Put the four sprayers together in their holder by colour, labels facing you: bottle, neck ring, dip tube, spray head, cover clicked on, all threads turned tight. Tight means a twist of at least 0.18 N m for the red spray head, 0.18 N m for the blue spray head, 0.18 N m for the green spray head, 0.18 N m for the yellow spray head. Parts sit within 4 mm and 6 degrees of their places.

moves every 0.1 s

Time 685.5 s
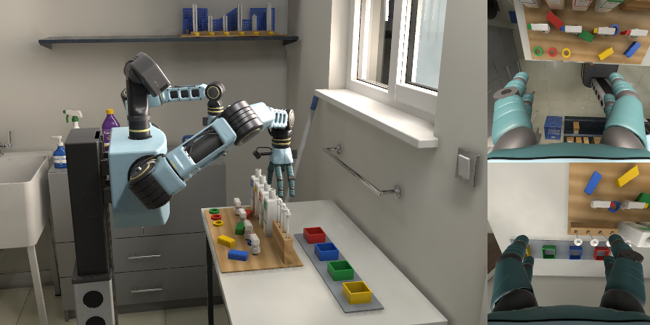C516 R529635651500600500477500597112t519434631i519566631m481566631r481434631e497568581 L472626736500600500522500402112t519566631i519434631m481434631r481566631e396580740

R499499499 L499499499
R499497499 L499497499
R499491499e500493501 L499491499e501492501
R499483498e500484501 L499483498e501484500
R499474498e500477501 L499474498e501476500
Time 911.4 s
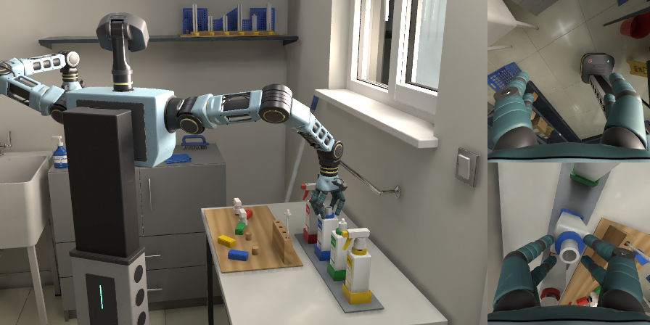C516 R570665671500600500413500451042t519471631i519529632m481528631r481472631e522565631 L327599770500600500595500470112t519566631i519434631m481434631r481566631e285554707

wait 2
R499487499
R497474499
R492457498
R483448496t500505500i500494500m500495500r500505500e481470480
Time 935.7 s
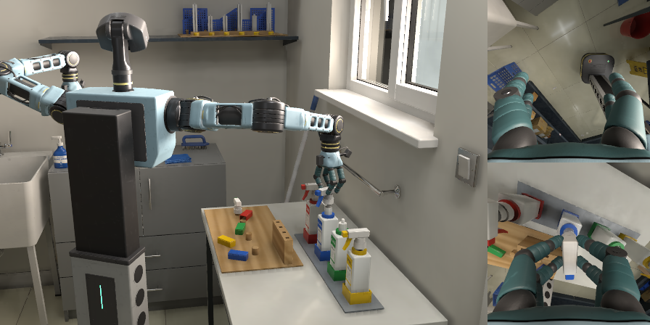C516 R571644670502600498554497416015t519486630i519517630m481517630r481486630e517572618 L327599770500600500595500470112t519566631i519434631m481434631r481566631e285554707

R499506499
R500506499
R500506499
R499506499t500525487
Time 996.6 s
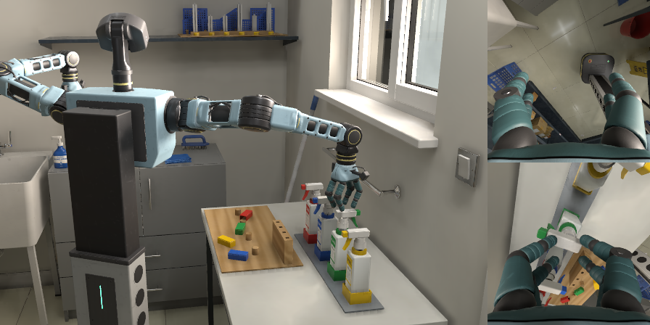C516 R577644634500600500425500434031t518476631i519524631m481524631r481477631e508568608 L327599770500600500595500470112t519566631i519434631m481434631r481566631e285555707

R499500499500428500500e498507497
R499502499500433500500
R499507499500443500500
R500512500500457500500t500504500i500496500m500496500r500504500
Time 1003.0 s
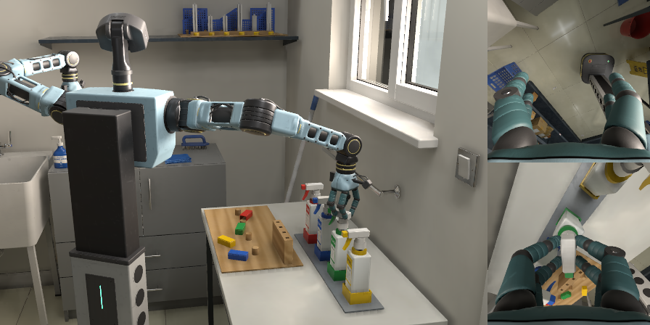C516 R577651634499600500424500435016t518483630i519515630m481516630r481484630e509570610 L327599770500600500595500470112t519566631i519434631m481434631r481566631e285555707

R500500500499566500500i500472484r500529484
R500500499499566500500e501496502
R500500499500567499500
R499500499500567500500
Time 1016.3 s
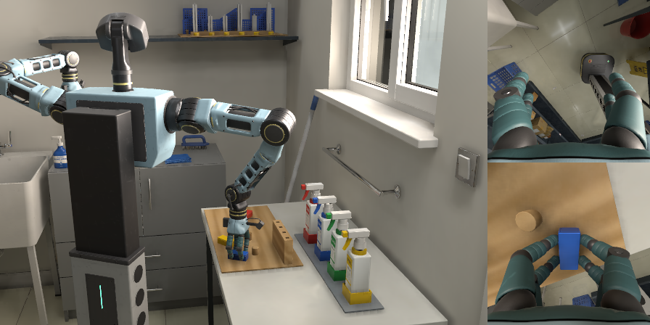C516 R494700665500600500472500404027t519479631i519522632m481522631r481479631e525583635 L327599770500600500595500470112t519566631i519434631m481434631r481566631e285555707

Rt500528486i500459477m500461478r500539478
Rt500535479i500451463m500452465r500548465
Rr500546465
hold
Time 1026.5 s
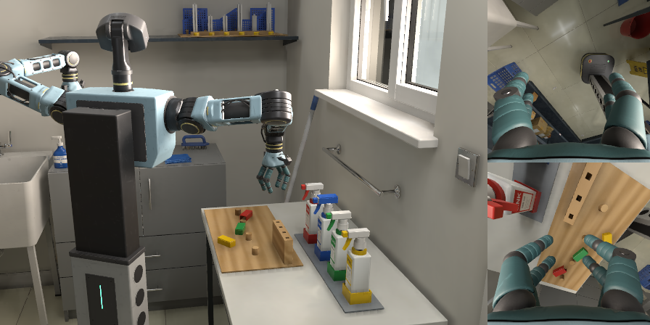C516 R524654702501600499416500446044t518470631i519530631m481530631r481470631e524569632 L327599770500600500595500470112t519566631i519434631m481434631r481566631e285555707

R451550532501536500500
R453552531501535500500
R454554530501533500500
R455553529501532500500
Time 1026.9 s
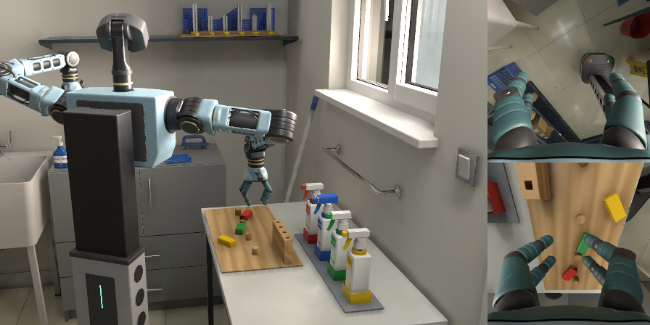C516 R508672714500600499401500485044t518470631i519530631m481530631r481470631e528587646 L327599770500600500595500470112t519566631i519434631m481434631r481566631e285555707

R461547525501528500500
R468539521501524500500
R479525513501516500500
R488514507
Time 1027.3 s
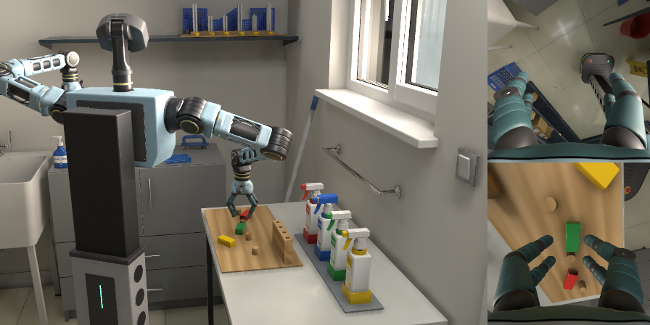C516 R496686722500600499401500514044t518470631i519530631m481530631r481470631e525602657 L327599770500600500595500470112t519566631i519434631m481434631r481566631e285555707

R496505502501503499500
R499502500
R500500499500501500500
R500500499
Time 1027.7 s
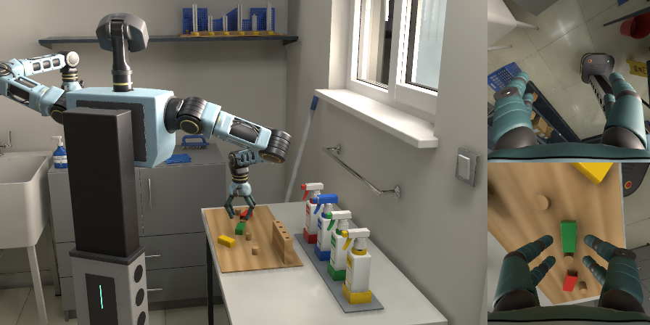C516 R495688723500600500401500517044t518470631i519530631m481530631r481470631e524604658 L327599770500600500595500470112t519566631i519434631m481434631r481566631e285555707

hold
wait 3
R501500498
hold
R501500499
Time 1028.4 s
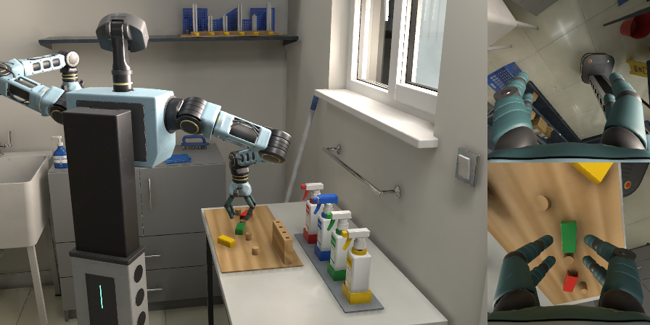C516 R495688722500600500401500517044t518470631i519530631m481530631r481470631e524604658 L327599770500600500595500470112t519566631i519434631m481434631r481566631e285555707

hold
hold
R500507499
R500516499501499500500
R500525499
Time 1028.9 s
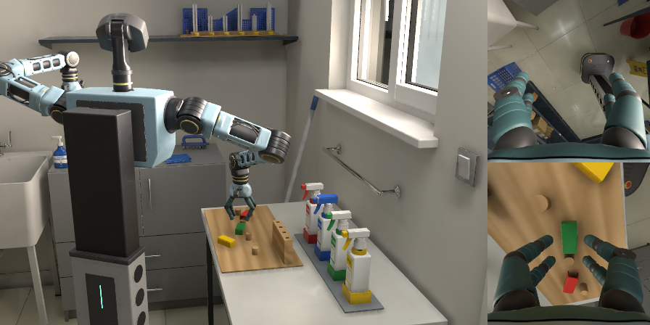C516 R495690723500600500401500517044t518470631i519530631m481530631r481470631e524605658 L327599770500600500595500470112t519566631i519434631m481434631r481566631e285555707

R500528499
R500525499
R500519499
R500511498
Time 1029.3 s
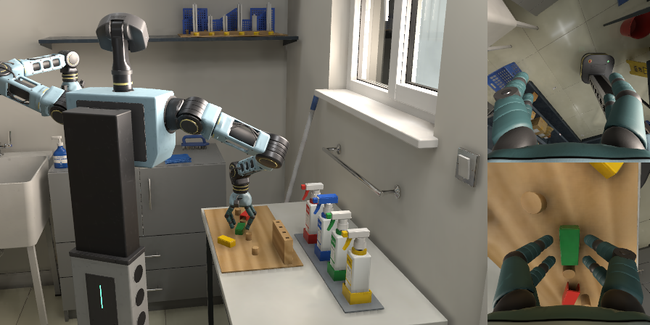C516 R495699723500600500401500516044t518470631i519530631m481530631r481470631e522609660 L327599770500600500595500470112t519566631i519434631m481434631r481566631e285555707

hold
hold
Rt500505500i500495500m500495500r500504500
R500500500
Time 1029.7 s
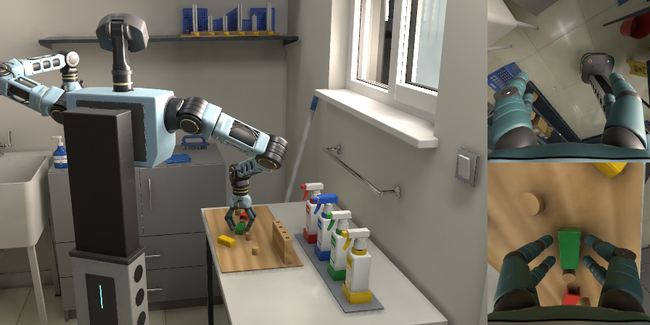C516 R495700722500600500401500516042t518471631i519529631m481530631r481471631e522609660 L327599770500600500595500470112t519566631i519434631m481434631r481566631e285555707

Rt500505500i500495500r500504500
Rt500505500i500495500m500496500r500504500
R500500499t500505500i500495500m500496500r500504500
Rt500505500i500495500m500496500r500504500
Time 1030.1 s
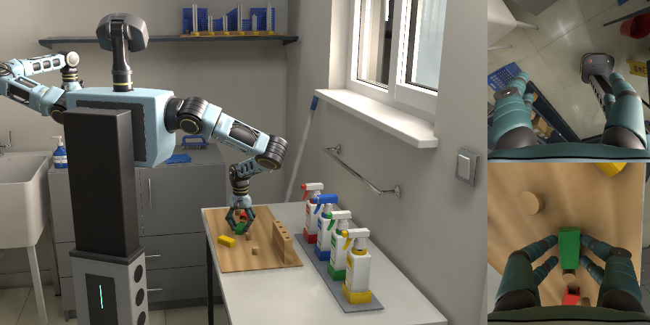C516 R495700723500600500401500516030t518478631i519523631m481524631r481476631e522609660 L327599770500600500595500470112t519566631i519434631m481434631r481566631e285555707

Rt500505500i500495500m500496500r500504500
Rt500500499i500499499m500496500r500504500
Rm500501500r500504500
Rt500509497i500488496m500490497r500509497
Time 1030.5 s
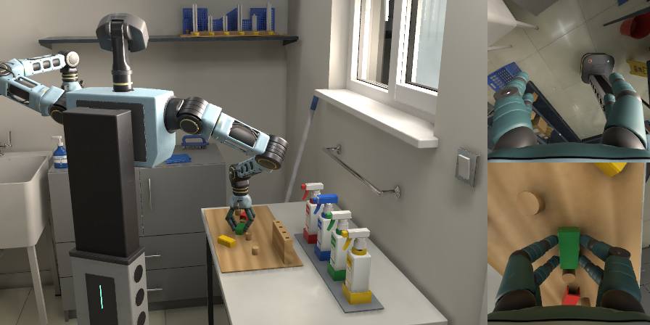C516 R495700722500600500401500516028t518478631i519522631m481523631r481479631e522609660 L327599770500600500595500470112t519566631i519434631m481434631r481566631e285555707

Rt500523491i500468485m500470486r500529486
Rt500533483i500454470m500455471r500543472
Rt500534480i500451464m500452466r500546467
Rm500453466
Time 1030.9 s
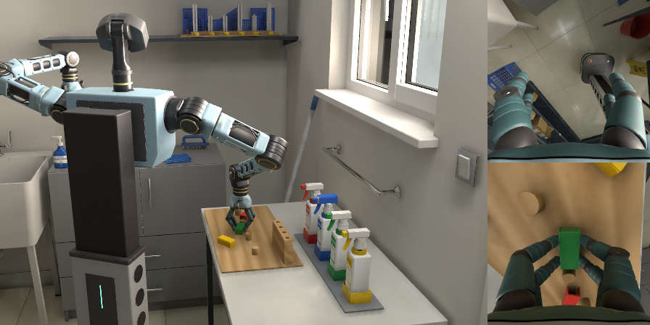C516 R495700722500600500401500516023t518482630i519521631m481520630r481481630e522609660 L327599770500600500595500470112t519566631i519434631m481434631r481566631e285555707

hold
Rt500533481
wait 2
R501489498
R502476496500498500500e507485496
R508458491500495500500e513471487
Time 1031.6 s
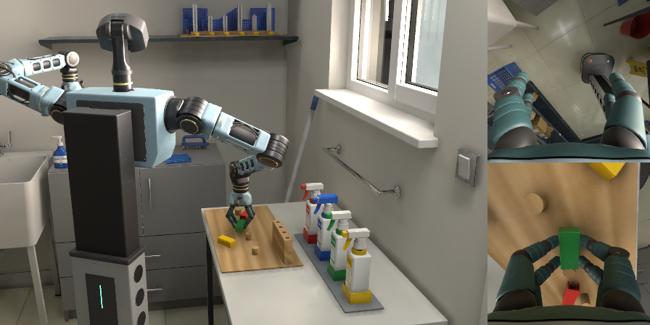C516 R496696722500600500401500515023t518482630i519521631m481520630r481482630e523607659 L327599770500600500595500470112t519566631i519434631m481434631r481566631e285555707

R515445484500490500500
R524439475500485500500
R530439467499480500500
R536443460499476500500
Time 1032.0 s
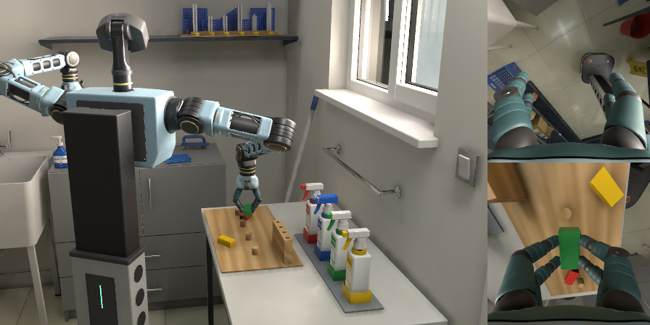C516 R503676714500600501400500497023t518482630i519521631m481520630r481482630e527592650 L327599770500600500595500470112t519566631i519434631m481434631r481566631e285555707

R540446456499474500500
R542450454499472500500
R544454452499470500500
R545457450499469500500
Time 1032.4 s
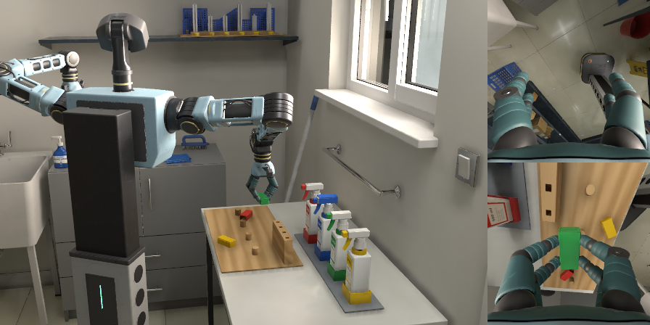C516 R517659698500600500406500465023t518482630i519521631m481520630r481482630e524570633 L327599770500600500595500470112t519566631i519434631m481434631r481566631e285555707

R547460449499469500500e468451457
R548462448499469500500
R548464448499468500500
R549467447499467500500
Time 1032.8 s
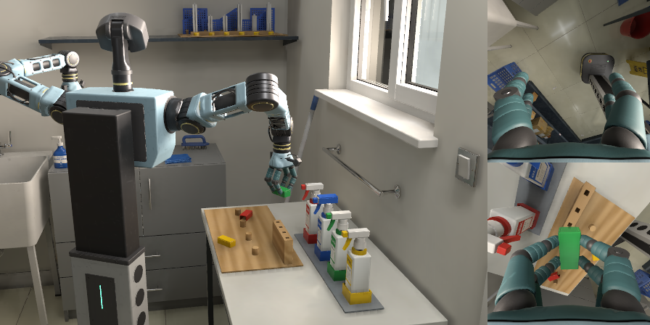C516 R533647681500600500425500434023t518482630i519521631m481520630r481482630e513554619 L327599770500600500595500470112t519566631i519434631m481434631r481566631e285555707

R550470446499466500500
R551474445499466500500e477496477
R552477444499465500500
R552483443499464500500
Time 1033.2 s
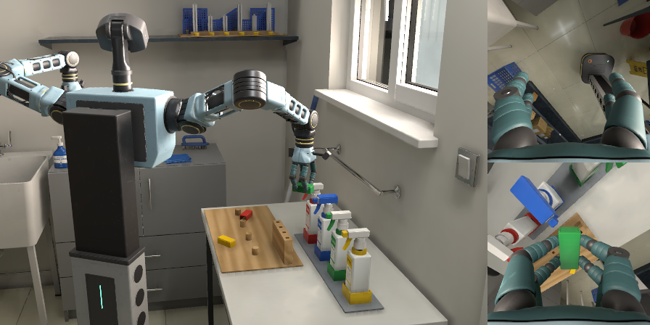C516 R551638662500600500457500410023t518482630i519521631m481520630r481482630e504551611 L327599770500600500595500470112t519566631i519434631m481434631r481566631e285555707

R553489443499464500500t500532482m500453465r500544467
R552497444499464500500
R550505446499466500500
R542510454499471499500
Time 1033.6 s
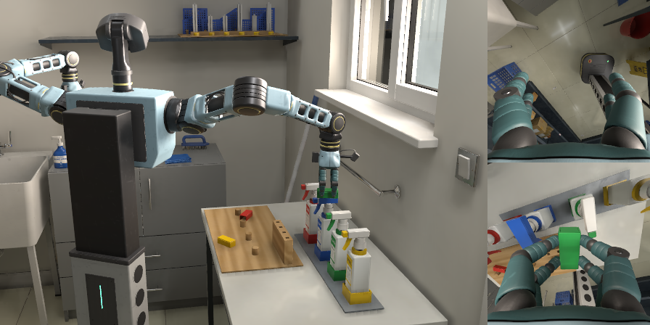C516 R568637643499600500496500400023t518482630i519521631m481520630r481482630e504556609 L327599770500600500595500470112t519566631i519434631m481434631r481566631e285555707

R533513465499478499500
R522512476499484499500
R514511485499489499500
R507509492
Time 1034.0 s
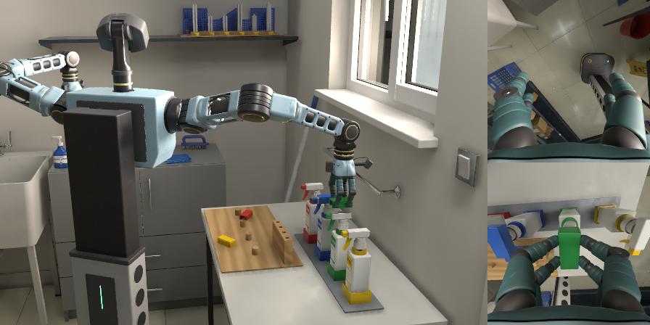C516 R575641634500600499515499401023t518482630i519521631m481520630r481481630e507560610 L327599770500600500595500470112t519566631i519434631m481434631r481566631e285555707

R503507497
R501505499
R500504500
R499503500
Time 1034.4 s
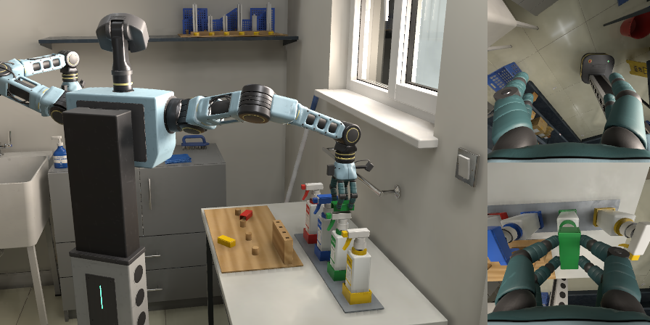C516 R576643634500600499516499401023t518482630i519521631m481520630r481481630e508561611 L327599770500600500595500470112t519566631i519434631m481434631r481566631e285555707

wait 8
R499500500
hold
hold
hold
R499499501499499500500
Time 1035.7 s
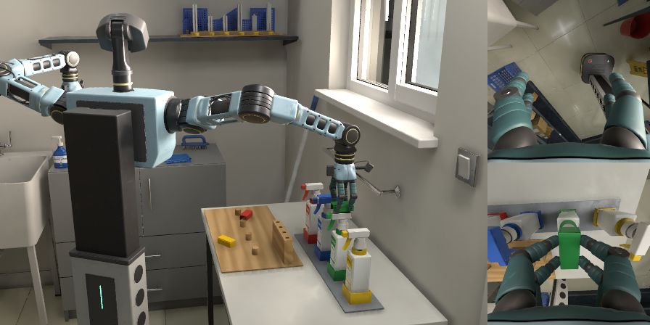C516 R576643634500600499516499401023t518482630i519521631m481520630r481481630e508561611 L327599770500600500595500470112t519566631i519434631m481434631r481566631e285555707

R499500501
hold
R499502500500499500500
R500504499t500532483m500453464e501505499
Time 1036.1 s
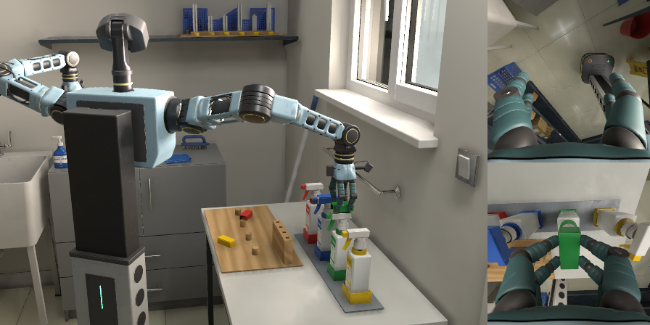C516 R576644634500600498517498401023t518482630i519521631m481520630r481481630e508561611 L327599770500600500595500470112t519566631i519434631m481434631r481566631e285555707

R500506499
R500507499
R499506500
R499506500
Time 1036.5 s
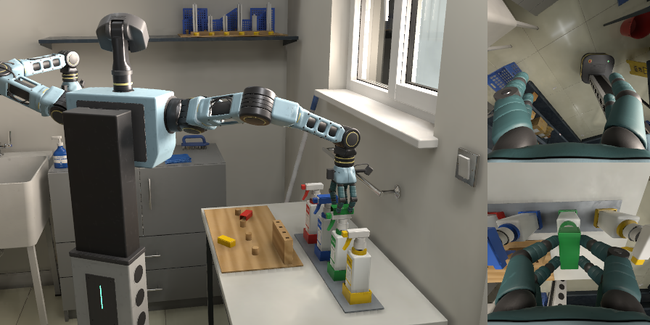C516 R576646634500600498517498401023t518482630i519520631m481520630r481481630e509563611 L327599770500600500595500470112t519566631i519434631m481434631r481566631e285555707

R499506500
R499506500
R499506500
R499506499
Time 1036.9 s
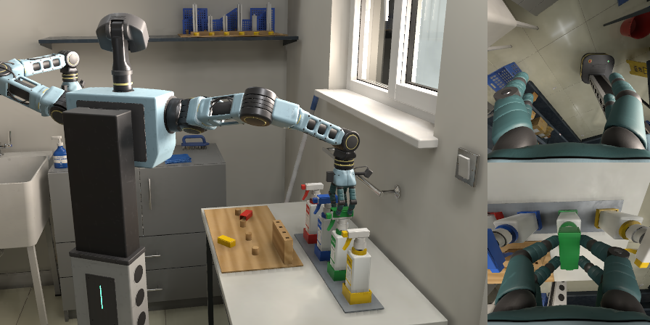C516 R576648634500600498517498401023t518482630i519520631m481520630r481481630e509563611 L327599770500600500595500470112t519566631i519434631m481434631r481566631e285555707

R500507499
R500507499
R500507500
R500508500
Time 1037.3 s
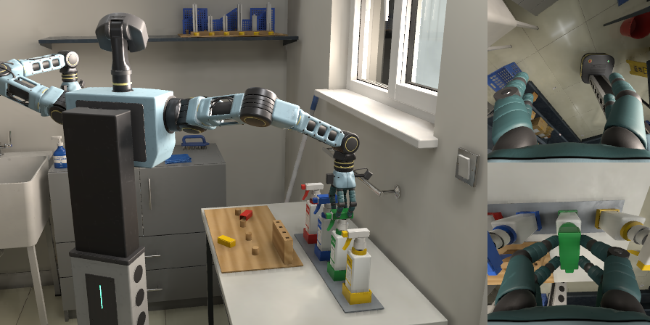C516 R576650634501600498517498401023t518482630i519521631m481520630r481482630e510564612 L326599770500600500595500470112t519566631i519434631m481434631r481566631e285555707

R500510500
R501511500
Rt500533480m500454466
hold
R501510500
hold
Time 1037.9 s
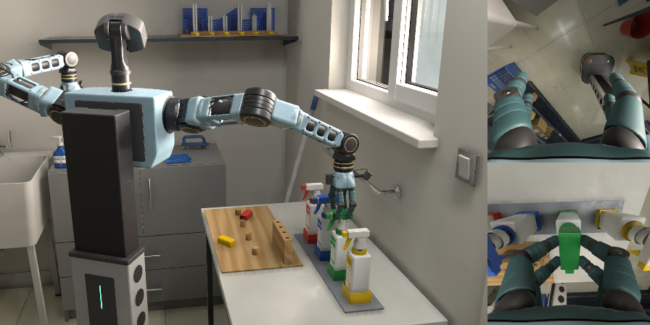C516 R576650634501600498517498401022t518482630i519521631m481521630r481482630e510564612 L326599770500600500595500470112t519566631i519434631m481434631r481566631e285555707

hold
R501506500
R501501500
R501499500
R501497500
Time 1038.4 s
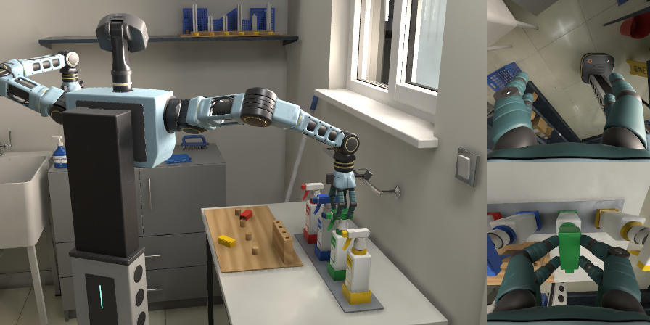C516 R576650634500600498517498402022t518482630i519521631m481521630r481482630e510564612 L327599770500600500595500470112t519566631i519434631m481434631r481566631e285555707

hold
R500497500
R499497499
hold
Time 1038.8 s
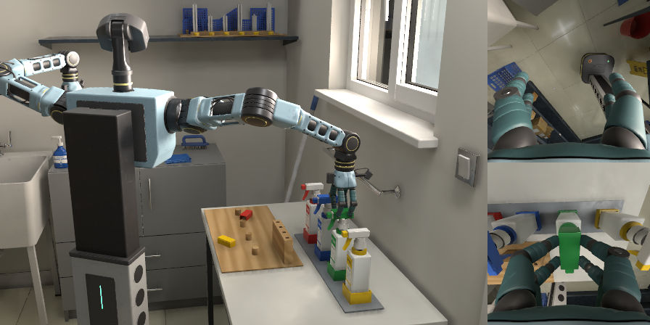C516 R576649634500600498517498402022t518482630i519521631m481521630r481482630e510564612 L327599770500600500595500470112t519566631i519434631m481434631r481566631e285555707

hold
hold
R500501500
R499502500t500526487i500460476m500462477r500536478
Rt500509497i500485495m500485495r500514495
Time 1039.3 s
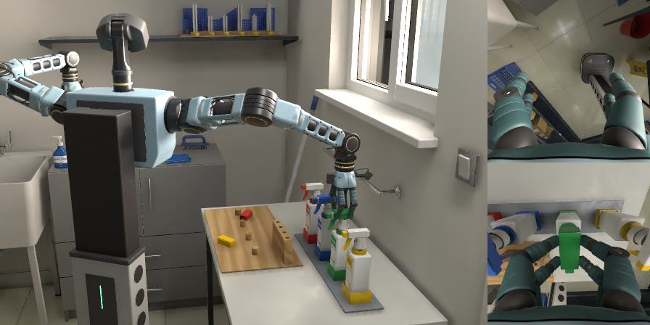C516 R576650634500600498517498402023t518482630i519521631m481521630r481482630e510564612 L327599770500600500595500470112t519566631i519434631m481434631r481566631e285555707

Rt500499500i500501500m500501500r500499500
Rt500497500i500503500m500503500r500497500
Rt500496500i500504500m500504500r500496500
R500500500
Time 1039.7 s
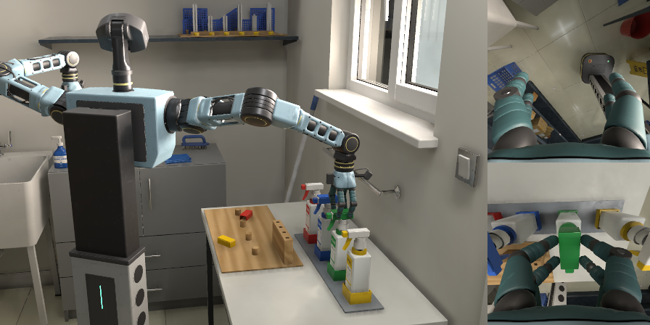C516 R576650634500600498517498401031t518478630i519525631m481524631r481478630e510564612 L327599770500600500595500470112t519566631i519434631m481434631r481566631e285555707

hold
Rt500498500i500502500r500497500
R499498500t500497501m500501500r500497501
R499489499t500497501r500497501
R498477500m500501500
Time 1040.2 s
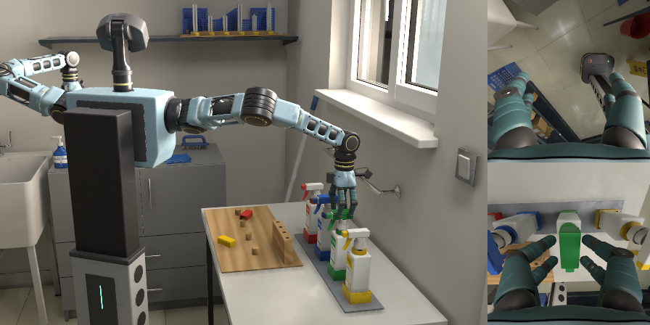C516 R576648634500600498517498401036t518474631i519527631m481526631r481474631e510563612 L327599770500600500595500470112t519566631i519434631m481434631r481566631e285555707

R495463502500501500500e490491492
R489456506500503500500t500496500i500503500m500504500r500496500e486485491
R479460512500506500500e482483489
R468472518500509500500i500503500
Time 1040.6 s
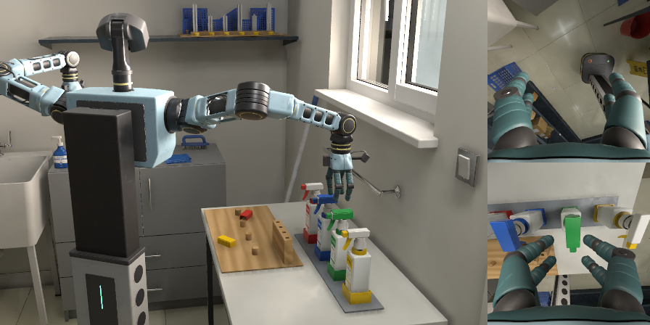C516 R572635637501600498513498401042t518471631i519529631m481529631r481471631e505559609 L327599770500600500595500470112t519566631i519434631m481434631r481566631e285555707

R455492527501512501500
R446509533501515501500
R441523536501516501500
R440532536501517501500e493492499
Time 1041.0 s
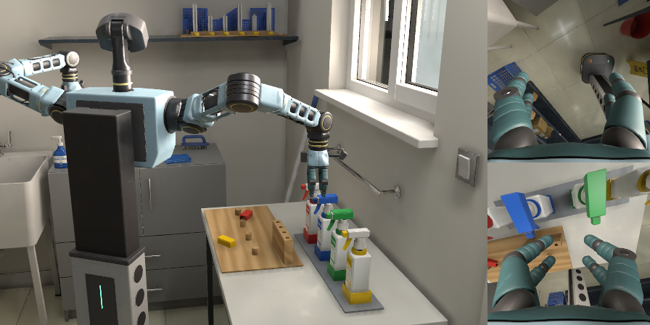C516 R555638648501600498496498400043t518470631i519530631m481530631r481470631e499553606 L327599770500600500595500470112t519566631i519434631m481434631r481566631e285555707

R440537536501517501500e499495501
R440539536501517501500e506498506
R440539535501516501500e513499511
R441539535501516501500e519503515
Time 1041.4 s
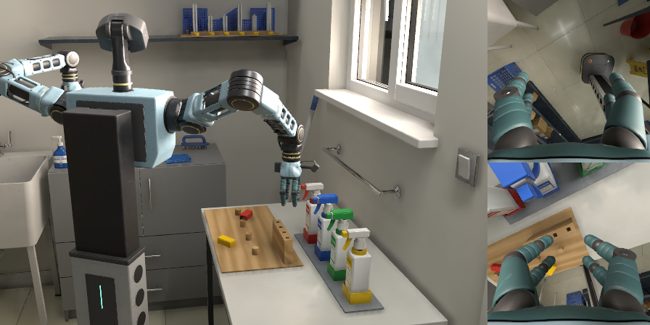C516 R535651660501600498477498403043t518470631i519530631m481530631r481470631e501551608 L327599770500600500595500470112t519566631i519434631m481434631r481566631e285555707

R441538535501516500500e525510519
R442538535501516500500e530518521
R442538535501516500500
R442538535501516501500
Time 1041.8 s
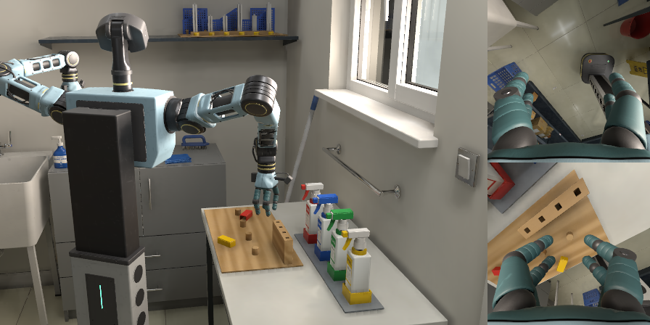C516 R516664673501600499460499408044t518470631i519530631m481530631r481470631e510556615 L327599770500600500595500470112t519566631i519434631m481434631r481566631e285555707

R442538535501516501500
R443539534501517500500
R443539534501517500500
R445539533501516500500
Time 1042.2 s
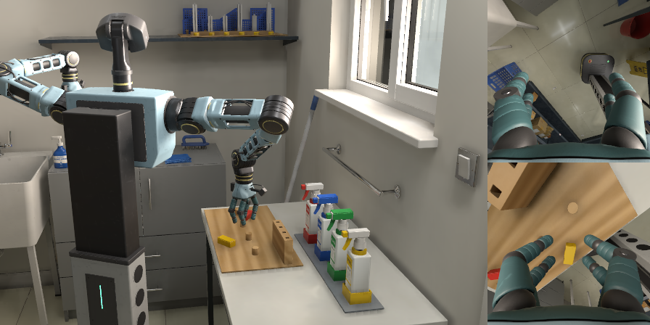C516 R497677685500600499443499418044t518470631i519530631m481530631r481470631e523573630 L327599770500600500595500470112t519566631i519434631m481434631r481566631e285555707

R450535530501514500500
R459530525501512500500
R472520516501508500500
R484511508
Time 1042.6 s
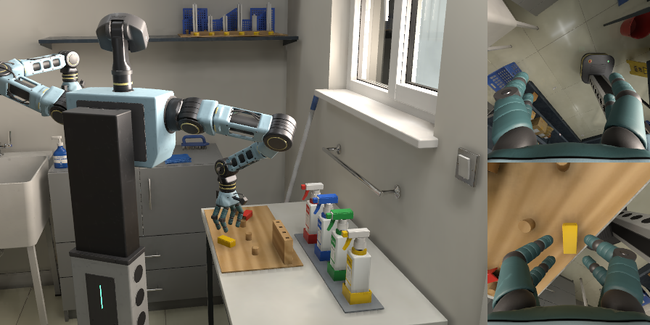C516 R484687694500600500433500426044t518470631i519530631m481530631r481470631e527590646 L327599770500600500595500470112t519566631i519434631m481434631r481566631e285555707

hold
R498502499
R500501499
hold
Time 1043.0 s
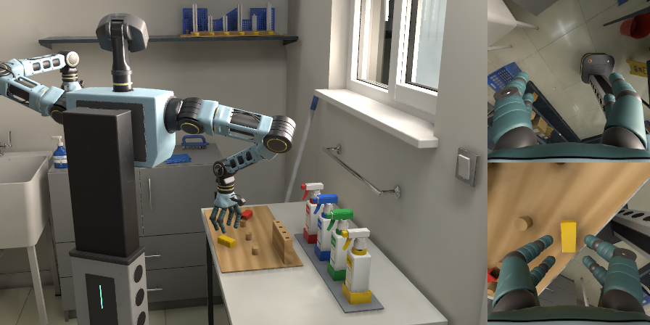C516 R483688694500600500433500426044t518470631i519530631m481530631r481470631e527591647 L327599770500600500595500470112t519566631i519434631m481434631r481566631e285555707

hold
hold
hold
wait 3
R501500498
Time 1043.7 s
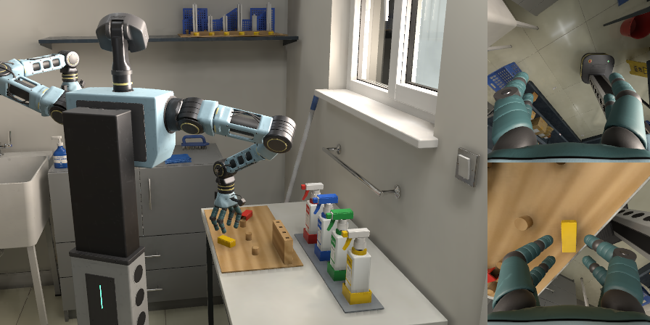C516 R483688694500600500433500426044t518470631i519530631m481530631r481470631e527591647 L327599770500600500595500470112t519566631i519434631m481434631r481566631e285555707

hold
hold
hold
hold
R499508499
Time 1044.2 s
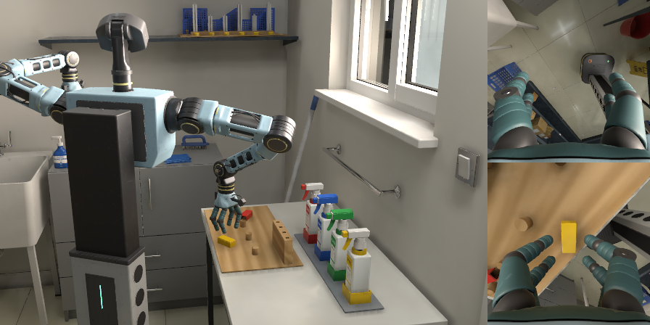C516 R483688694500600500433500426044t518470631i519530631m481530631r481470631e527591647 L327599770500600500595500470112t519566631i519434631m481434631r481566631e285555707

R499516499
R499525499
R499527499
R500525499
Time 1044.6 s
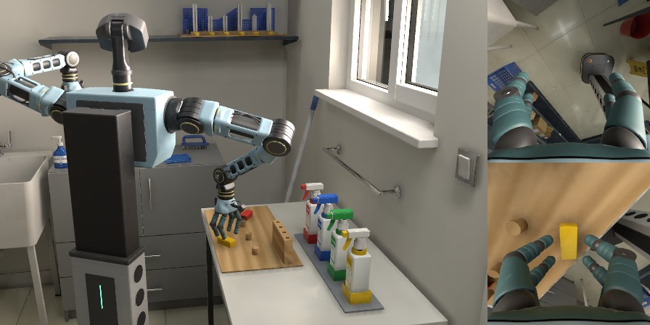C516 R483695694500600500433500426044t518470631i519530631m481530631r481470631e527595650 L327599770500600500595500470112t519566631i519434631m481434631r481566631e285555707

R500519498
R500511498
hold
hold
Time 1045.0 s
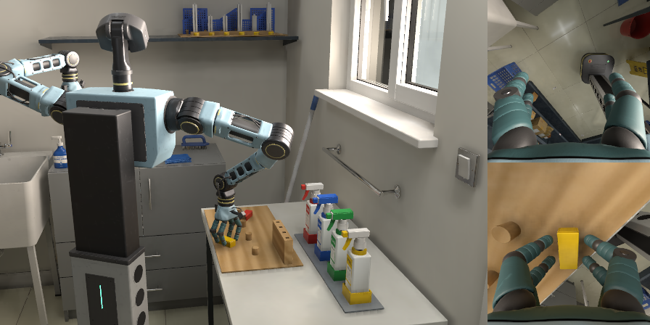C516 R483700693500600500433500426044t518470631i519530631m481530631r481470631e526598651 L327599770500600500595500470112t519566631i519434631m481434631r481566631e285555707

R500500500t500505500i500495500m500496500r500505500
hold
R500501500i500495500m500496500
Rt500505500i500495500m500496500r500505500
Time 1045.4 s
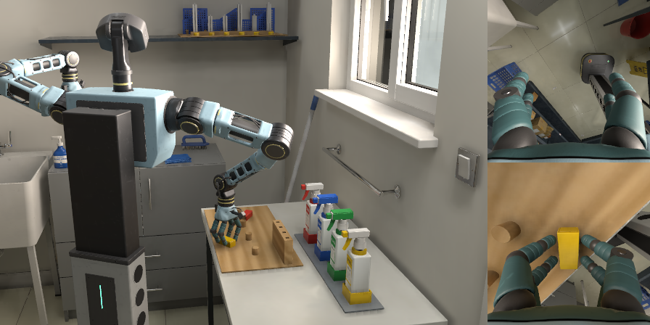C516 R483700694500600500433500426034t518475631i519525631m481526631r481474631e526598651 L327599770500600500595500470112t519566631i519434631m481434631r481566631e285555707

Rt500505500i500495500m500496500r500505500
Ri500495500m500496500r500505500
Rt500505500i500495500m500496500r500505500
Rt500499500i500500499m500496500r500505500
Rt500506498i500490497m500492498r500509497
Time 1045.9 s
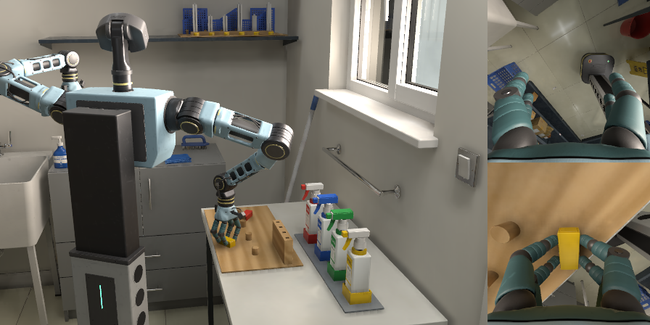C516 R483700694500600500433500426027t518479631i519522631m481523631r481479631e526598652 L327599770500600500595500470112t519566631i519434631m481434631r481566631e285555707

Rt500519492i500470486m500472488r500528487
Rt500531484i500455472m500457473r500543472
Rt500533480i500452465m500453466r500546465
Rt500533481m500454467
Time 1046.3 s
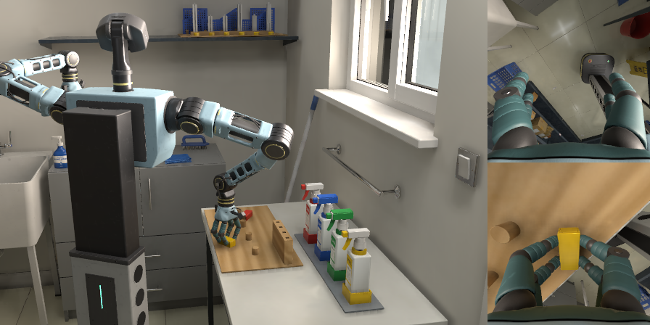C516 R483700694500600500433500426023t518481630i519520631m481521630r481482630e526598651 L327599770500600500595500470112t519566631i519434631m481434631r481566631e285555707

Rt500532482r500545466
hold
hold
R501489499
R504477498
